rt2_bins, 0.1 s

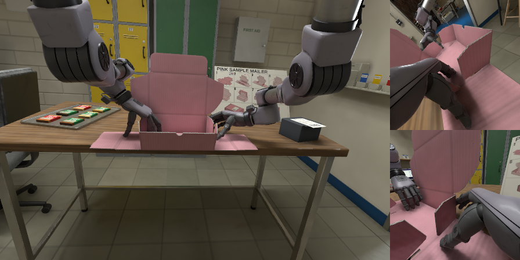R 494 -149 829, -8 74 -67, 90 35 27, 86, tips 18 -2 125, 25 99 125, 5 100 125, -16 100 121, -39 97 106. L 458 126 814, 2 -4 -100, 4 100 -4, 96, tips 15 15 121, 26 -104 125, 5 -104 125, -16 -104 121, -39 -101 104. Base. Camera -268 18 1097, 94 -12 -33, -10 -99 6

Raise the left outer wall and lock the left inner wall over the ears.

0 128 128 128 128 126 130 0 127 128 128 128 128 128 128 128 128 128 128 128 128 128 128 128 128 128 128 128 128 1 128 128 128 128 128 128 128 128 128 128 128 128 128 128 128 128 128 128
